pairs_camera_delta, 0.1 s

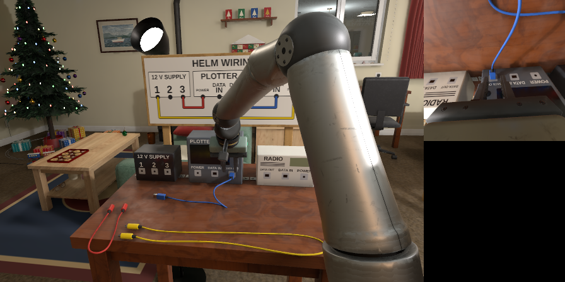R 59 88 881, 9 73 68, -99 0 13, 27. Base. Camera 425, -3 -95 -30

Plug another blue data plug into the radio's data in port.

position x=-24 y=-9 z=-19 rotation rx=-0.4 ry=-7.8 rz=-5.2 | base forward=+0 left=+0 turn_left=+0.0
